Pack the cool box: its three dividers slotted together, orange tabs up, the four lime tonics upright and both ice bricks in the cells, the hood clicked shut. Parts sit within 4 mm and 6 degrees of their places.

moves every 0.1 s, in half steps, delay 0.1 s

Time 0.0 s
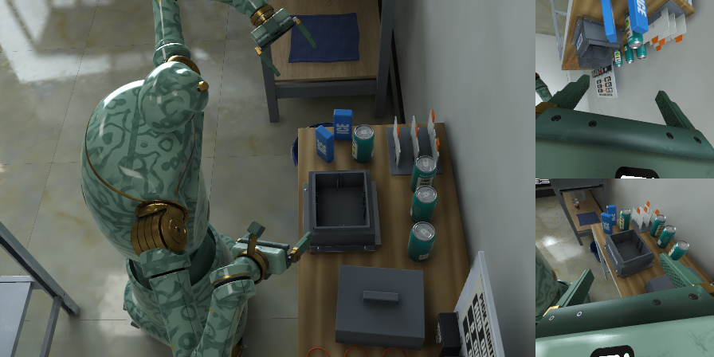C555 R478782412542550576591475467110e428817347 L488782542556545430583467545110e394770612

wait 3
Re494500503 Le500494500
Re491500505 Le499490501
Re488498505 Le499488501
Re487498507 L497502500e499486501
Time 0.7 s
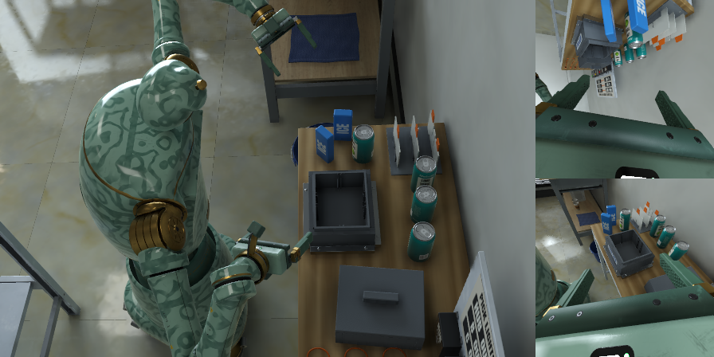C555 R478782412542550576591474467110e427817348 L488782542556545430583467545110e394769613

R500502500e484496507 Le499484501
Re483494508 Le500480503
Re481492509 Le500478503
Re477490511 L500500500e500476503
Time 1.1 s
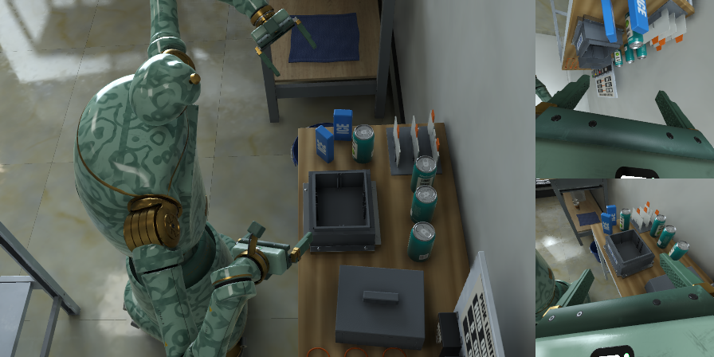C555 R478782412542550576591475467110e424816349 L488782542556545430583467545110e394766613

Re474490510 Le500476503
Re474488510 Le500474503
Re473486512 Le500474503
Re471484513 Le500472503
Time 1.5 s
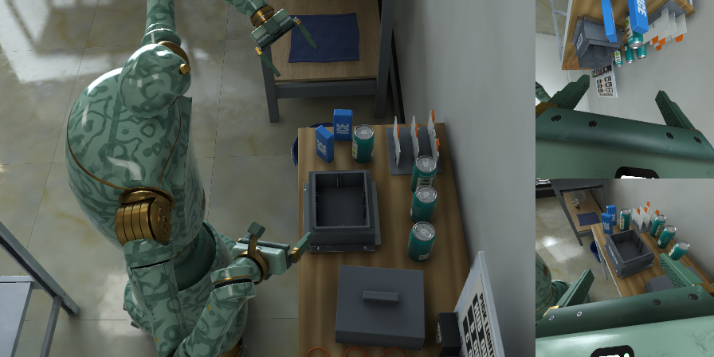C555 R478782412542550576591475467110e418814352 L488782542556545430583467545110e394760614

Re468482513 Le501472504
Re468480513 Le503472503
Re470478512 Le503472503
R501500499e470478512 Le503474503
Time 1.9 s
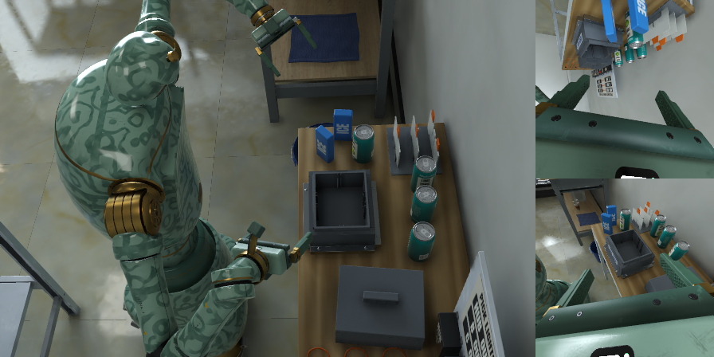C555 R478782412542550576591474467110e412811355 L488782542556545430583467545110e394754615

Re471476513 L497500500e501474501
Re471476513 Le503474503
Re473474512 Le504474502
Re473474512 Le504476502
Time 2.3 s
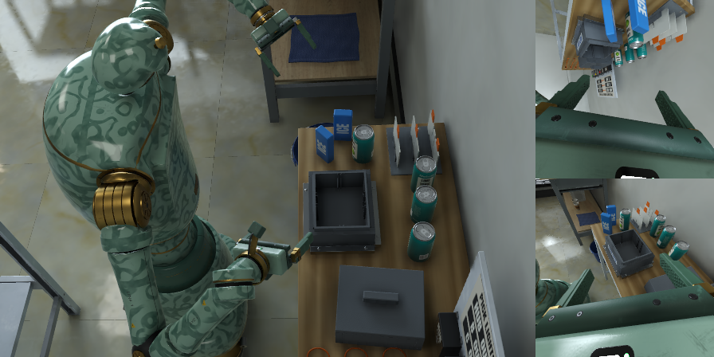C555 R478782412542550576591474467110e405805357 L488782542556545430583467545110e395749615

Re473474512 Le503476500
Re476472512 Le504476499
Re476472512 Le504476499
Re476472512 Le504476499
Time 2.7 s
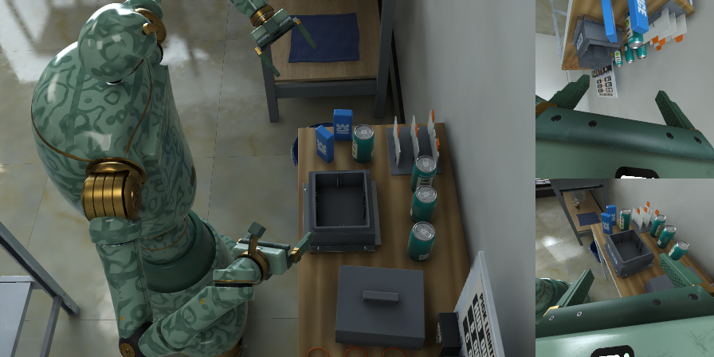C555 R478782412542550576591474467110e399800360 L488782542556545430583467545110e396744615

Re478470512 Le504476499
Re478470512 Le504478499
R499498499e480470511 L499498501e504476499
Re481470512 Le504478499
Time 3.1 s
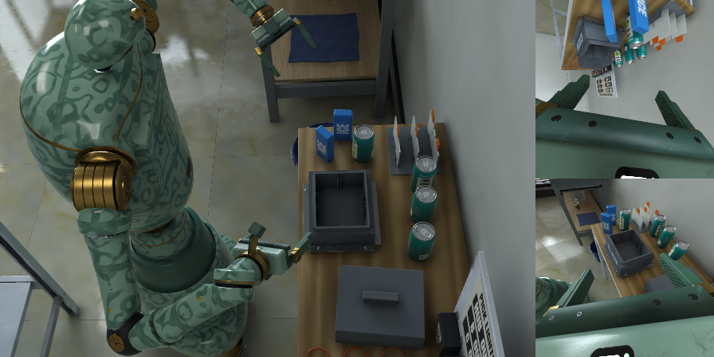C555 R478782412542550576591474467110e395793363 L488782542556545430583467545110e397739615

Re483470511 Le506478497
Re485474511 Le504482499
Re488480508 Le503486497
R500498500e491482505 Le501488499
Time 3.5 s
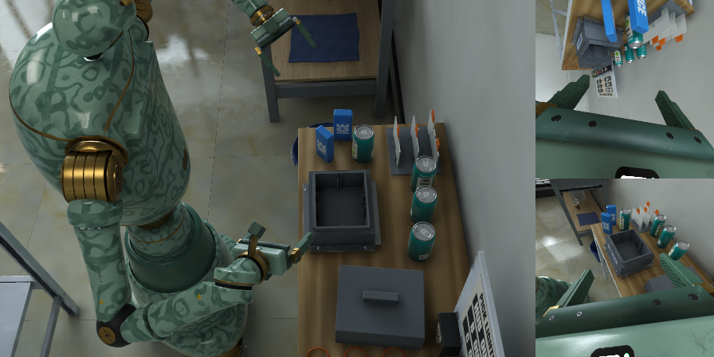C555 R478782412542550576591474467110e391787365 L488782542556545430583467545110e398734614

Re493484504 Le501488499
Re496486504 Le501490499
L499496499
Re497492503 Le500494500
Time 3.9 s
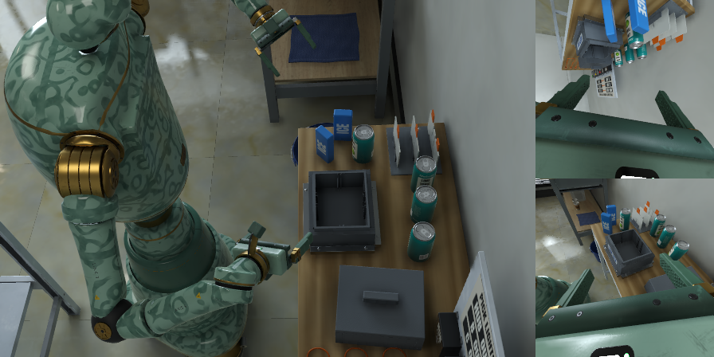C555 R478782412542550576591474467110e389784366 L488782542556545430583467545110e399732614

R500496500
hold
L499500501
hold
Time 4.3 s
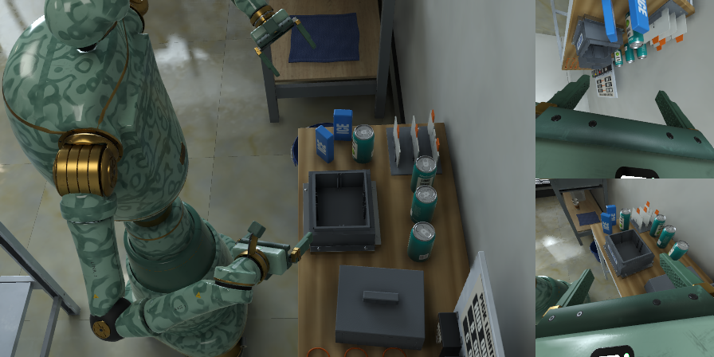C555 R478782412542550576591475467110e389783367 L488782542556545430583467545110e399731614

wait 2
L501496499
L507490496493496501500
R500500500 L516482491484490504500
L526472484476482506500
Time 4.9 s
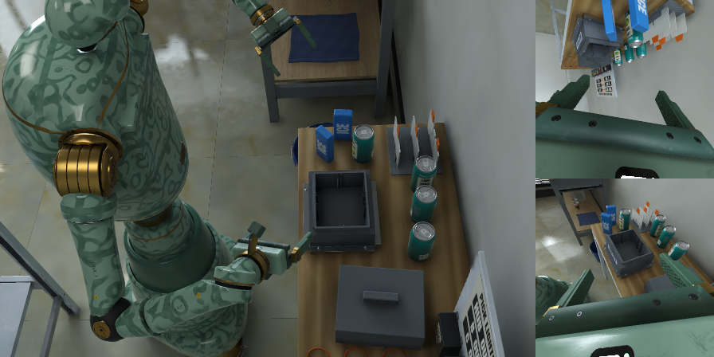C555 R478782412542550576591474467110e389783367 L489781542556544430583468546110e399732614

L538460479466476510500
L547450478456470514500
L556444481446464518500
L560442485437460523500
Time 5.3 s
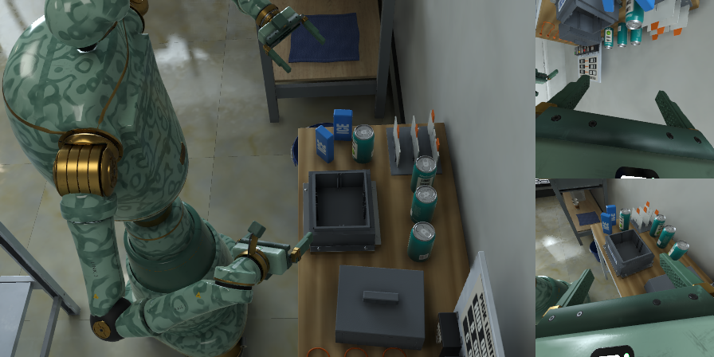C555 R478782412542550576591474467110e389783367 L497773538565531431575488566110e402735613

L561446492427456530500
L561452498419454537500
L559462505415454544500
L555476512412452549500e524552475
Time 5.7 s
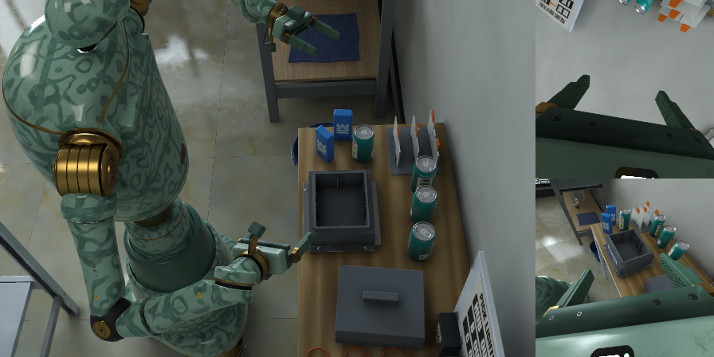C555 R478782412542550576591474467110e389783367 L510762536581513443547543577110e408743609

L545496519409452555500e521558470
L533516521407452559500
L520530525410450562500e515550469
L506544530414450566500e508548471
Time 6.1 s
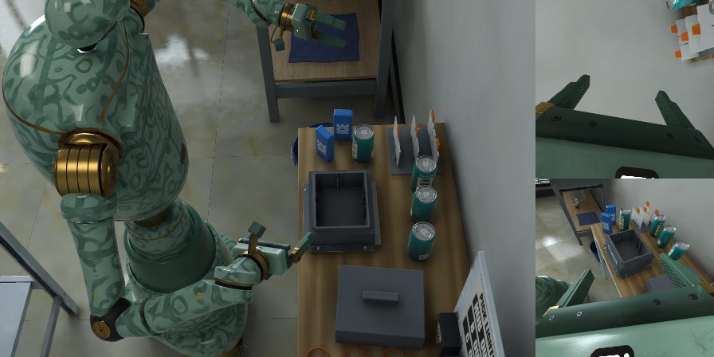C555 R478782412542550576591474467110e389783367 L521761540593519468489596527110e414756602

L490556534418450568500e502546473
L473560539427450568500e497542476
L459562541434452567500e488540478
L448558541441456563500e484534482
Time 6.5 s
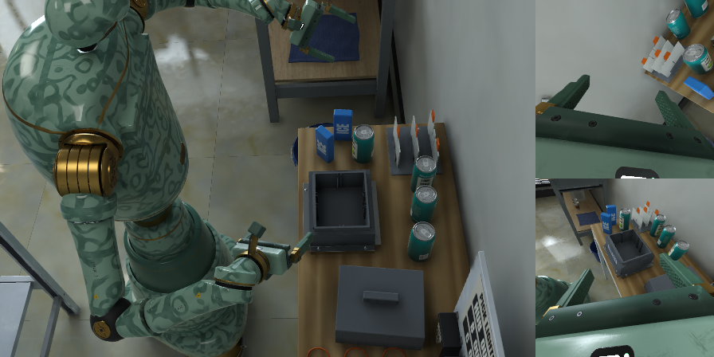C555 R478782412542550576591475467110e389783367 L519771546587546480450580467110e414763598

L439552537451460559500e481530485
L437544535460464554500e481528485
L438536528466470545500e482524487
L443528523472476540500e483520491
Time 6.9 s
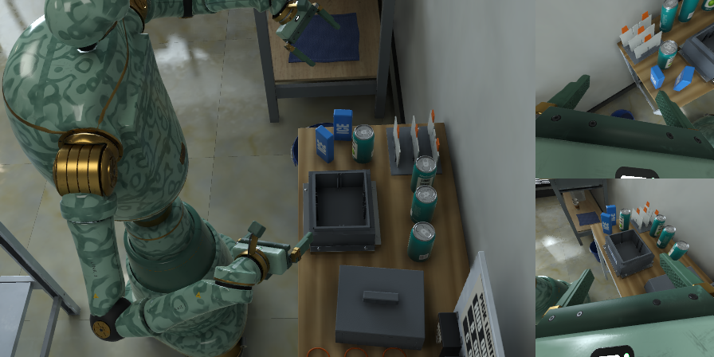C555 R478782412542550576591474467110e389783367 L505783555564574479442529424110e408771594

L450520519479482533500e486514491
L458514514483486526500e489510494
L469510510488490519500e492508497
L480506508494494511500e496504498
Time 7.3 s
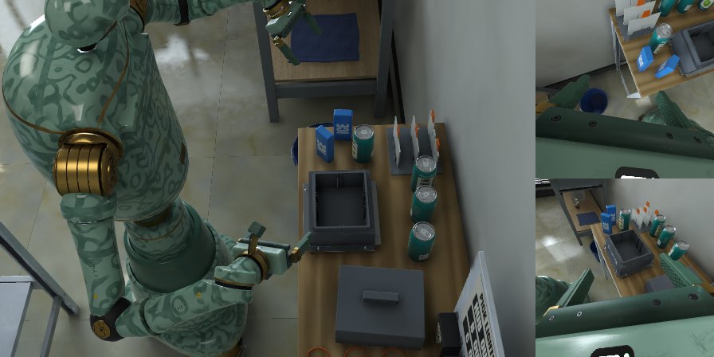C555 R478782412542550576591474467110e389783367 L495787558551582474448505415110e405773593

Le499500499
hold
hold
hold
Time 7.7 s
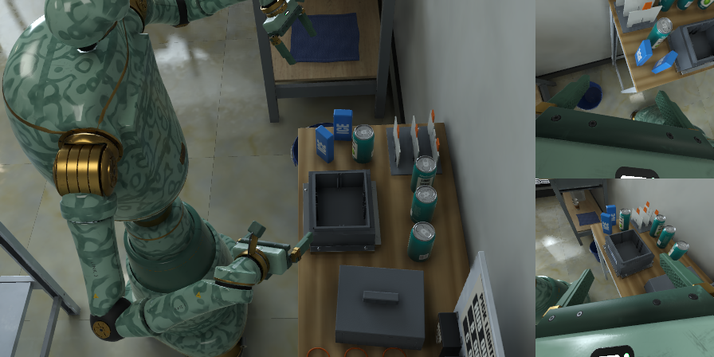C555 R478782412542550576591474467110e389783367 L493788559548584473450500413110e405774592

B500502497
B499507489
B499513479
B499519469
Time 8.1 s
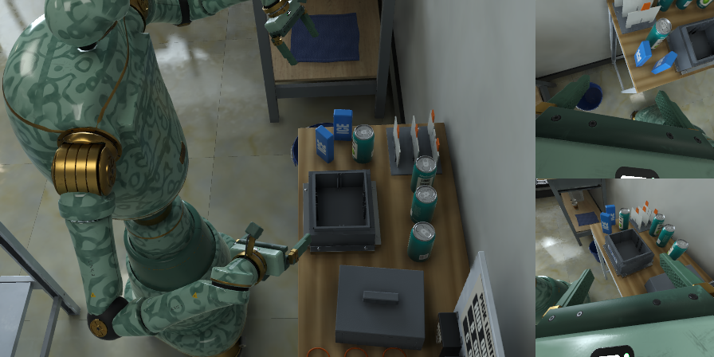C555 R476782411544550575590475464110e385783370 L495788558547584472447501415110e408774595

B499525460
B499530451
B499534443
B499539436
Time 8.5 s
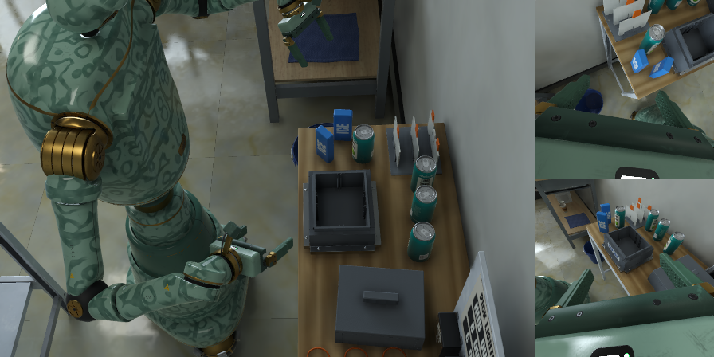C555 R465782411554550567584474451110e369783382 L506788553542584465435501424110e425774602

B499543430
B499545426
B499547423
B499549421
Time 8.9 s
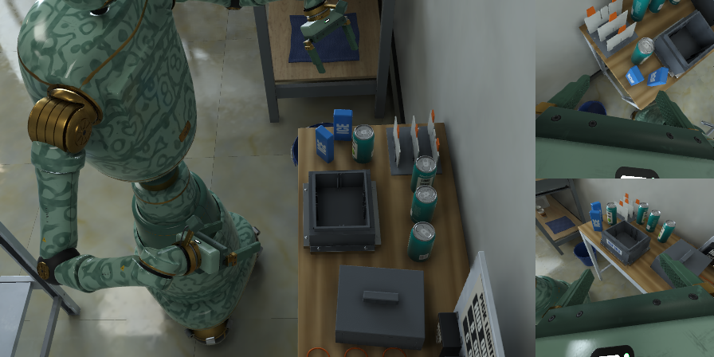C555 R449782413568550554571474434110e349783406 L520788542533584457420500440110e452774607

B499549420
B499549421
L500500500 B499547423
B499545427
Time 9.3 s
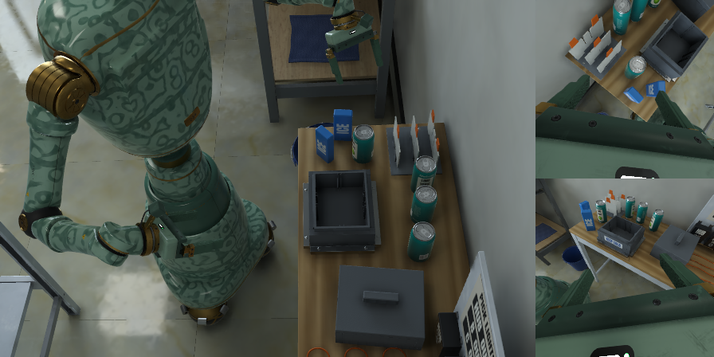C555 R434782418578550538555474421110e337783429 L531788530523584451409500458110e474774608

B499542432
B499539437
B499534444
B499529452
